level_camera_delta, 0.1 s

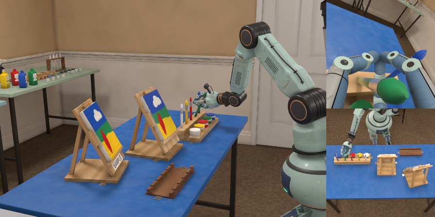R 169 477 1969, -72 23 65, 67 0 74, 2, tips 0 -12 147, 7 3 148, -7 3 147. Base. Camera 608, 0 25 97, 100 1 0

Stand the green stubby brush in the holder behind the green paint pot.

R500500500500500500535t500484500i518511499m483511499 B500500500
